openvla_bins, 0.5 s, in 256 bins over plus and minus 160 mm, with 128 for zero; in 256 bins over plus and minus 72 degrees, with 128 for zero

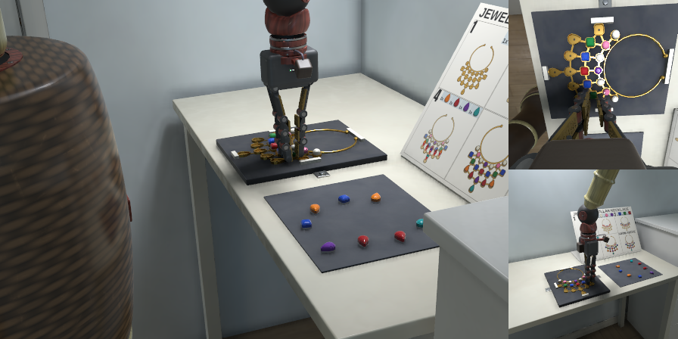R 69 -41 1178, 6 92 40, 96 -17 24, 14. Camera 1246, -6 -92 -39

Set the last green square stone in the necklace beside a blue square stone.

128 123 126 128 127 128 56
